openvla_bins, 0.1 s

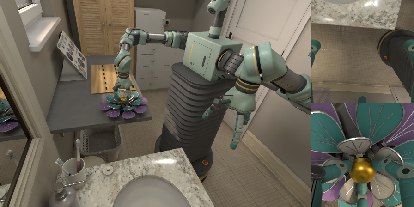R -187 -29 1003, -8 81 58, -62 -50 61, 35, tips 0 -26 146, 23 12 146, -21 12 146. L 247 79 566, -9 81 58, -79 -41 45, 142, tips 0 82 147, 71 -41 147, -71 -41 147. Base. Camera 645, 9 -81 -58

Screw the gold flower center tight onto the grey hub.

128 128 128 124 160 153 35 128 128 128 128 128 128 128 128 128 128 128 128 128 128 128 255 128 128 128 128 128 128 128 128 128 128 128 128
